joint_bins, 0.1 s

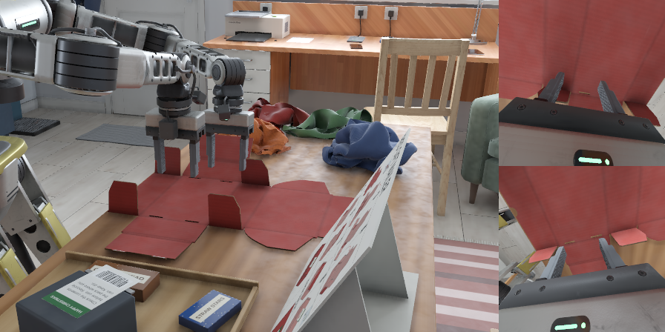R joints 87 26 -101 102 85 -79 3, 409 -64 108, 1 0 -100, 96 -27 1, 62. L joints 72 20 -83 75 78 -82 -52, 503 64 72, -2 -11 -99, -96 27 -1, 64. Torso joints 417. Base. Camera 579 -1168 534, -2 93 -35, 100 2 1

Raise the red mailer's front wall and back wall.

126 132 127 147 122 127 144 188 122 136 130 140 129 134 130 202 128 128 128 128
